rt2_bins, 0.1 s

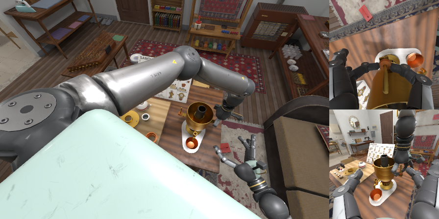R 409 -96 309, 58 81 -9, 81 -58 1, 103, tips 0 -61 145, 23 102 130, 0 60 147, -23 102 129. L 577 -15 170, 0 0 -100, -100 1 0, 21, tips 0 22 130, 23 -85 141, 0 -17 131, -23 -85 141. Base. Head 35 58. Camera 108 34 870, 43 31 -85, 57 -82 0

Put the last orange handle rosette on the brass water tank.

0 128 128 128 128 128 128 45 128 128 128 128 128 128 128 128 128 128 128 128 128 128 127 128 128 128 243 128 128 128 128 127 128 128 128 128 128 127 128 128 128 128 128 128
